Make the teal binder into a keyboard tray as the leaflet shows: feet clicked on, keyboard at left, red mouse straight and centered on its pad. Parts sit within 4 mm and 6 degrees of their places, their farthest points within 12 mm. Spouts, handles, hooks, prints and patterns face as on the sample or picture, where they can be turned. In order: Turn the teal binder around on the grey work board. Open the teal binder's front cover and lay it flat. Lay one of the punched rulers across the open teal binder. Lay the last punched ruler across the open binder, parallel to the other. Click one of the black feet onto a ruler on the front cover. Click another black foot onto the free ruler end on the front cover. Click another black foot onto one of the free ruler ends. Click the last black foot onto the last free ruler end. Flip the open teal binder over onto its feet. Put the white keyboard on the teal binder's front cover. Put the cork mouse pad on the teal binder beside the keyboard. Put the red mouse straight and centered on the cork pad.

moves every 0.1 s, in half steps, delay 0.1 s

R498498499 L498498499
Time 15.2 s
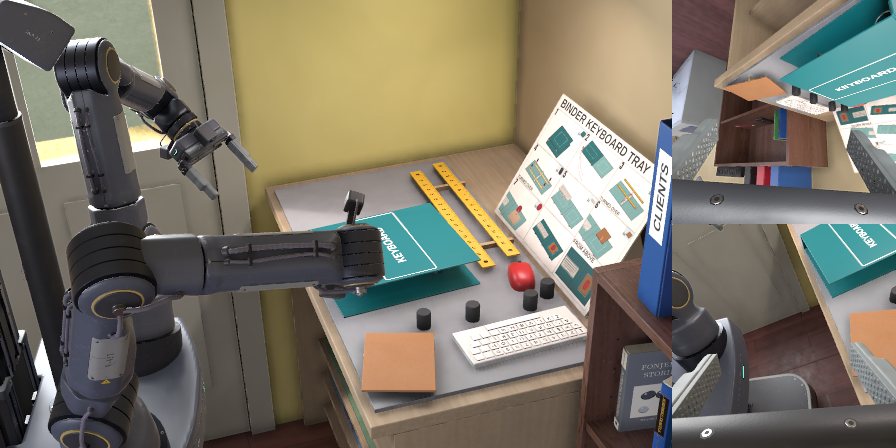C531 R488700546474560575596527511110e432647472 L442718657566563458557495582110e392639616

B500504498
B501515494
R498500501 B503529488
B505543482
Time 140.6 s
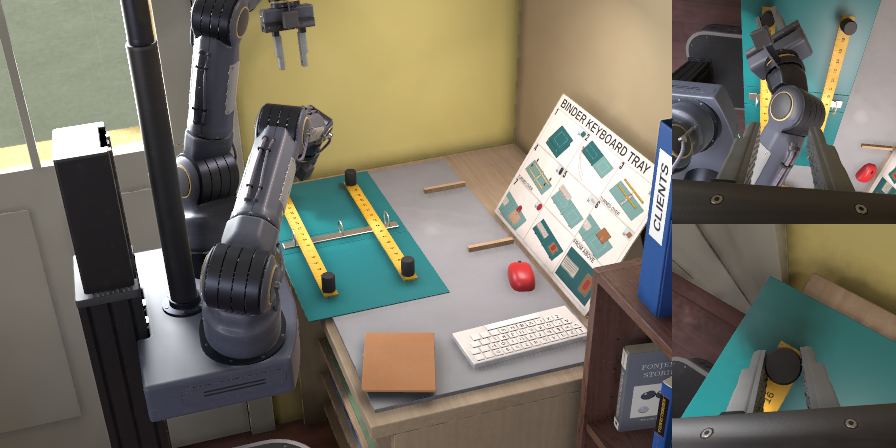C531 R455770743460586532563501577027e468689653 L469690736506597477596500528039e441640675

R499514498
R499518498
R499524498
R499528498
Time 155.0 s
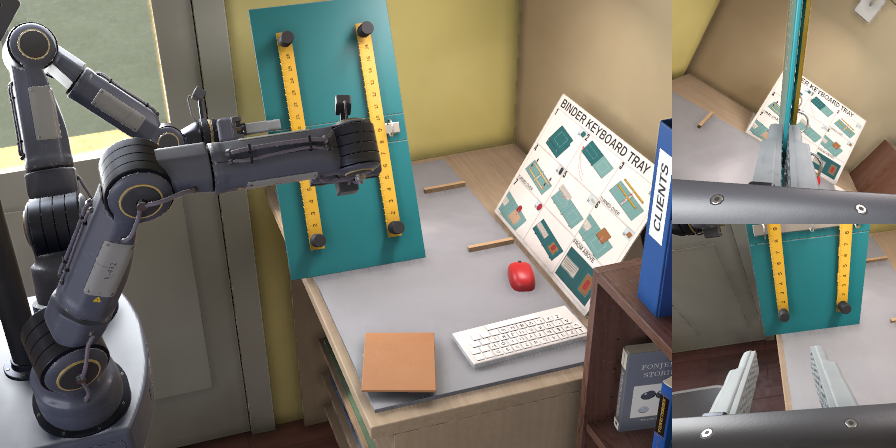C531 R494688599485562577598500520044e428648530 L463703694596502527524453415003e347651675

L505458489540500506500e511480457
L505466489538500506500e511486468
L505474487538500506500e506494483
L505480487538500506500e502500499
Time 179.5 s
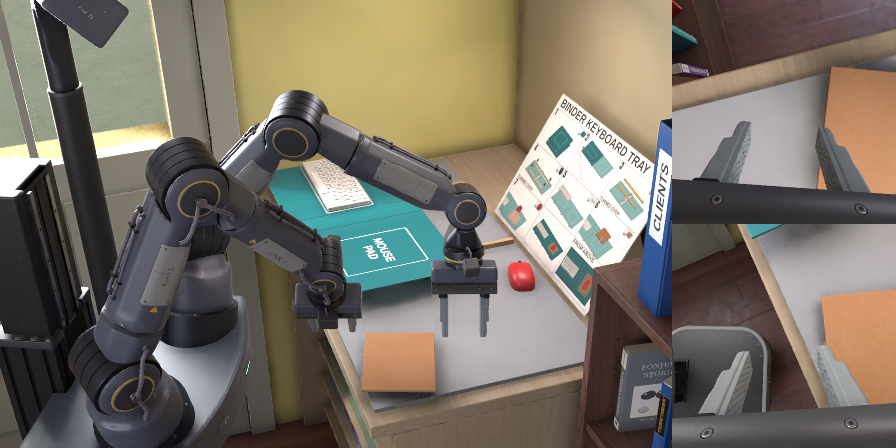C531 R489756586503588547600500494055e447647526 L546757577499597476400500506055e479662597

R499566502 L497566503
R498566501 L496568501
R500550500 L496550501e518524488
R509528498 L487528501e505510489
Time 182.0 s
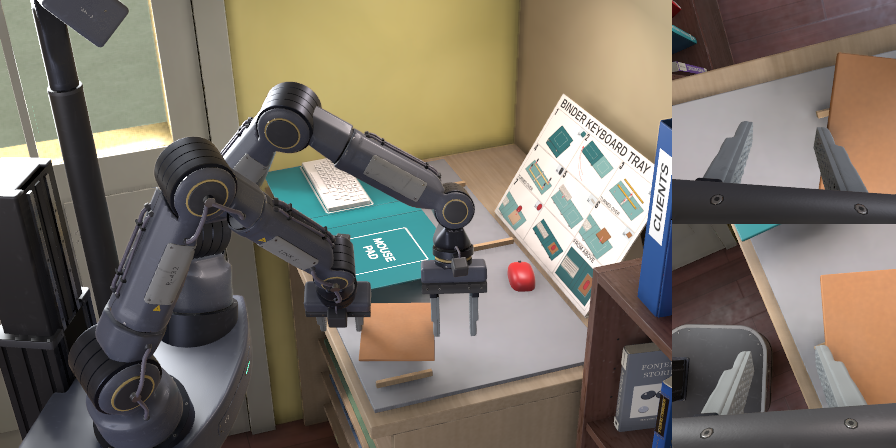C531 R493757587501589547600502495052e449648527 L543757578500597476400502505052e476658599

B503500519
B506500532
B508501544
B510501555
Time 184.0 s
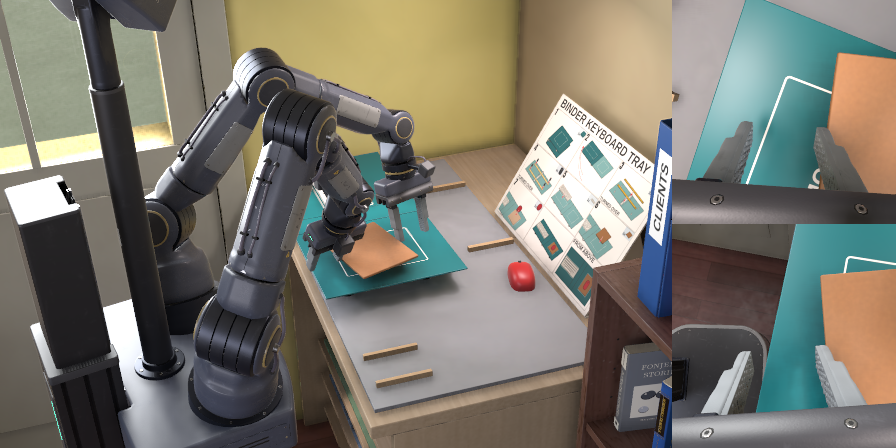C531 R483757640473588538584502554052e482648567 L529757662515597480416502446052e463658640

R512496501503498497500 L490500499499496504500
R516494496503492497500 L489498503499492504500
R521492491503484497500 L487496511499482504500
R526490486503476497500 L483494516499474504500
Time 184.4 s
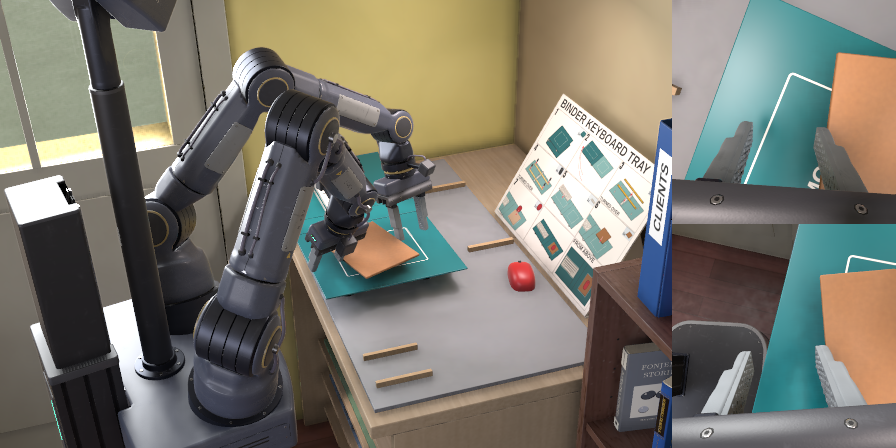C531 R484756639471588537581502559052e484648566 L529756664515597481418502442052e462658640

R531488483503468497500 L480494520497468503500
R535488484503466497500 L478492519497464503500
R537490485503464497500 L477492519497462503500
R539488485503464497500 L477494519497464503500
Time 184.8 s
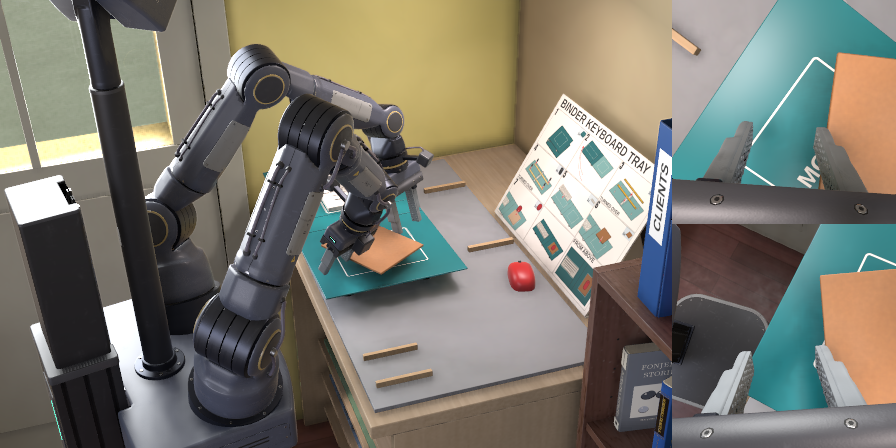C531 R489755635463588529564502576052e488650564 L527755669520597486436502424052e460656640

R538488489503464497500 L475494516497464503500e493492486
R540488490503464497500 L474492514498462501500e492492481
R539490492503464497500 L473492509498462501500
R540488496503464497500 L471492507497464503500
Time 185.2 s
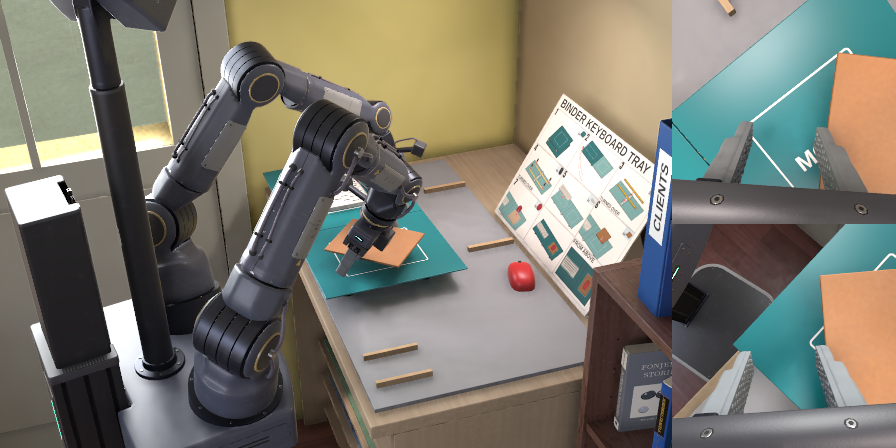C531 R497753631456588517541502591052e494653565 L523753675524597492460502409052e458654638

R540488498505464497500 L472492505495464503500
R539488500505464497500 L472492503495464503500
R539488502504464499500 L471492501498464501500
R540488504504462499500 L471492499498464501500
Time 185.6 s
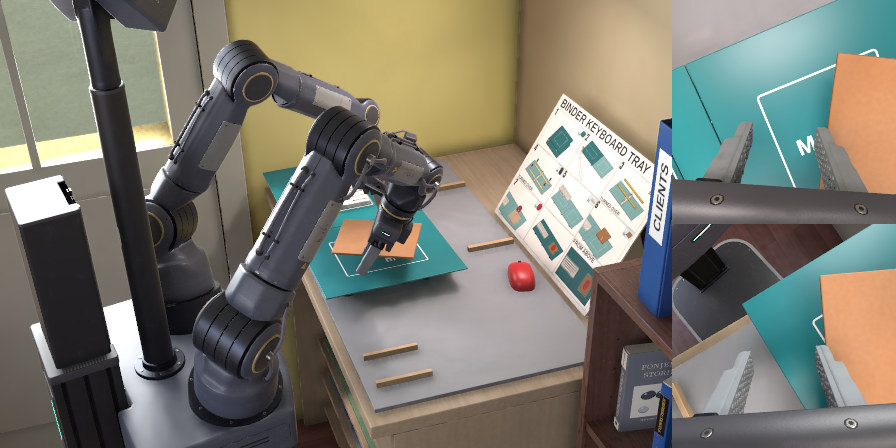C531 R504751629453588505514502599052e498657568 L518752678525597498486502401052e456652634

R540490506504462499500 L472492495496464501500
R539490510502464499500 L473492493496464501500e498498468
R534490511502466499500 L475492492496466501500
R530490512504470499500 L478492488496470501500
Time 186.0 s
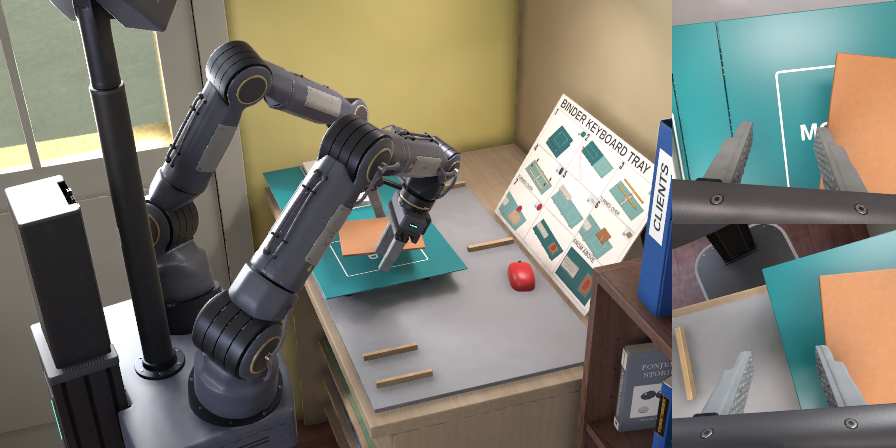C531 R513750629453588492487503599052e503663573 L512750680525597505513502401052e453651629

R522490512504478499500 L485494488496478501500
R512492511504486499500 L491496487496486501500
L495498488
R498496508504498499500
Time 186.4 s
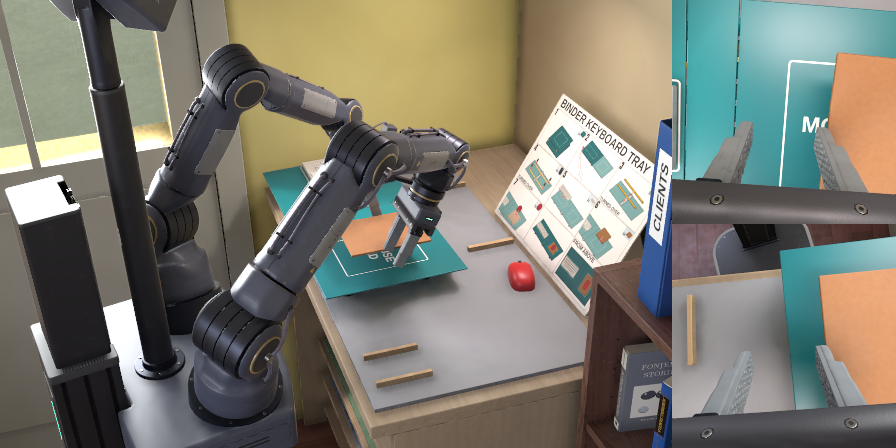C531 R518749630455588485473502596052e505667577 L509749680524597508528502404052e453650624

hold
hold
hold
R495502511 L500502492
R492508516 L499510498
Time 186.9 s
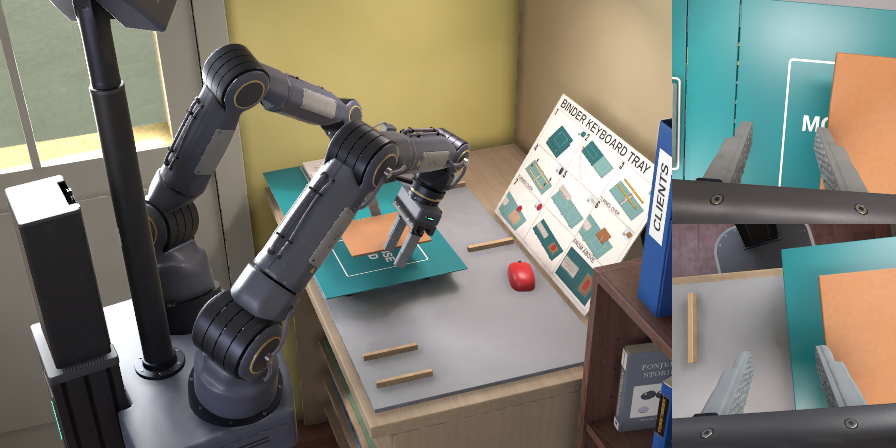C531 R518749630455588485472502596053e505667577 L509749680524597508529501404052e452650624

R490518522 L495522503
R487528528 L492532508498500501500
R485538533504498499500 L488538513
R485540535 L488542515
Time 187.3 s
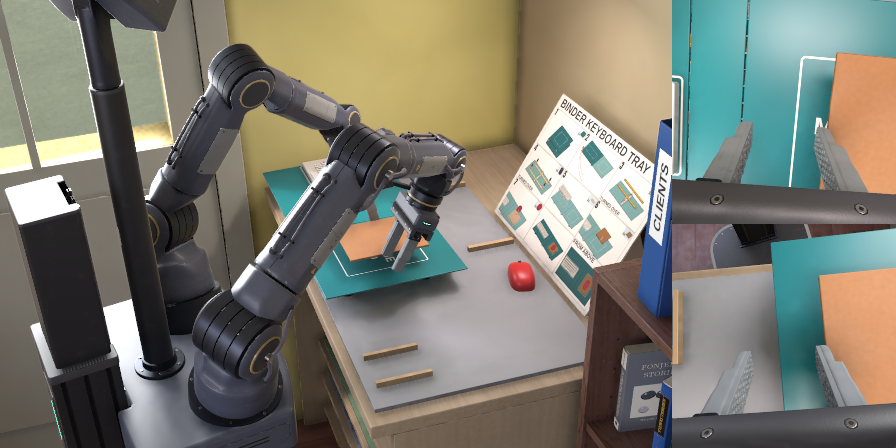C531 R517754633455588484471502596052e506670580 L508755683523597509529502404052e454651627

R487536528 L491538510496500499500
R491528520 L496530501
R495518513 L498522493
R496512509 L501514490e512510503
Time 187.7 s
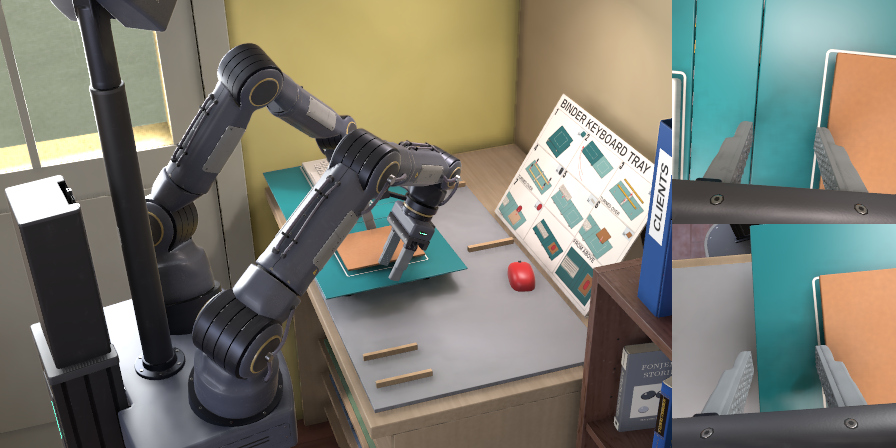C531 R515762637456588484470502595052e506674585 L506762687523597509530502405052e458653633

L501506488
L501502488
hold
hold
R498496499 L499498496
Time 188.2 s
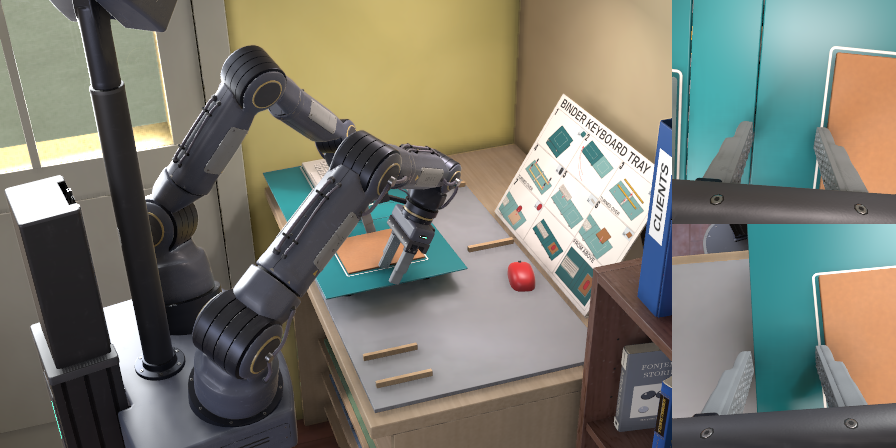C531 R515763637456588484470502595053e506675585 L506764687523597509530502405052e459655633

R500494492 L497496503
R501486488 L496488509
R504474485 L495474513
R501450488 L496448507
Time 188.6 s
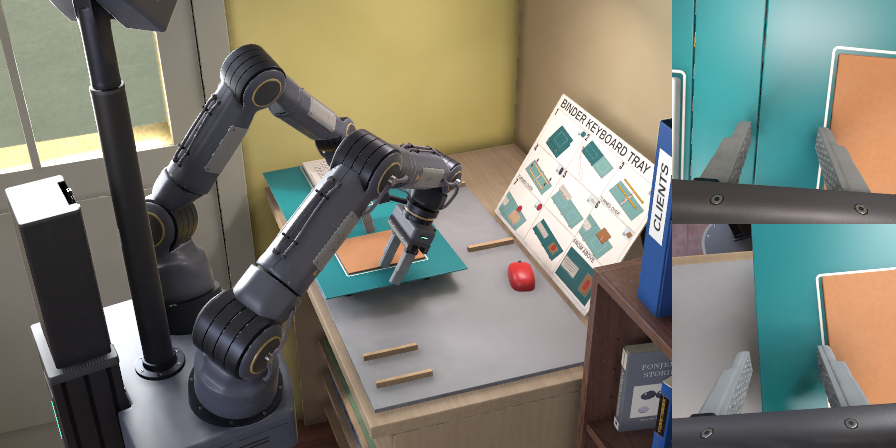C531 R516762636456589486471501596055e507674583 L505763688523597508529500404055e458654634

R499430496 L498430501
R496438499 L499440498
R498458499 L500458500
R501480498 L500480500e503500490
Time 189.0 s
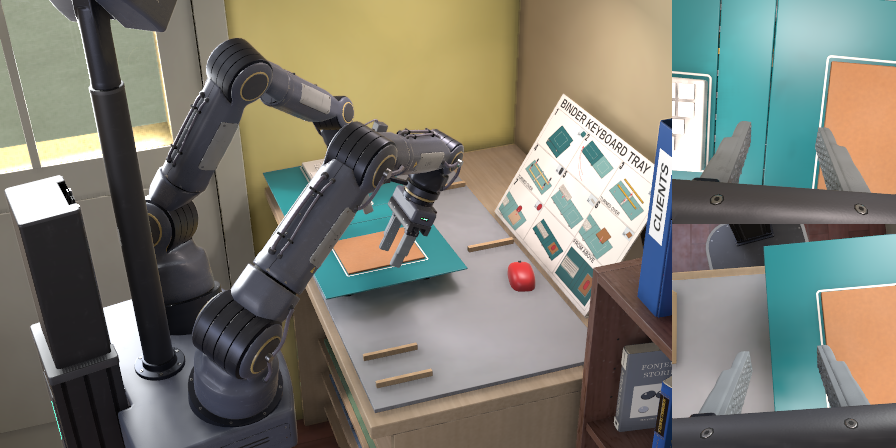C531 R516752634456589486471500596055e504669580 L505752689524597507529500404055e453650632

Le506502493
R499500498
hold
R500500500500500500509
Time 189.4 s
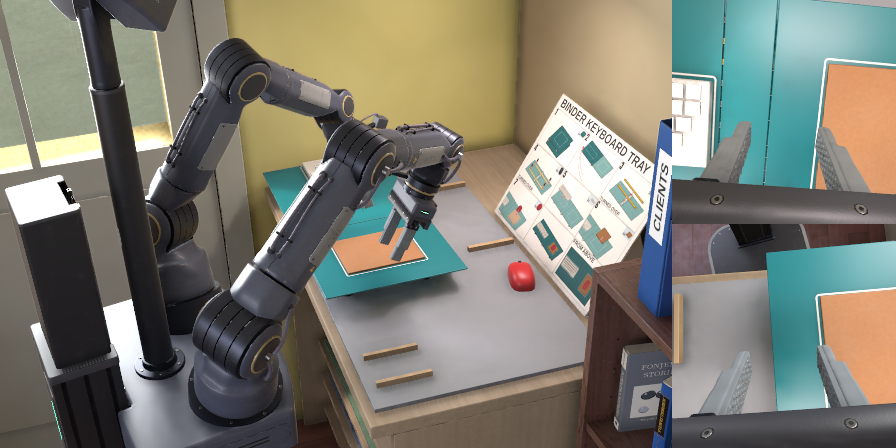C531 R516748634456589486471501596055e504668579 L505749689523597507529500404055e452650631

R508500500502496499500 L489498503
R518502501507490496500 L475498510
R532504502512484493500 L452498525
R548506506515478489500 L431498536
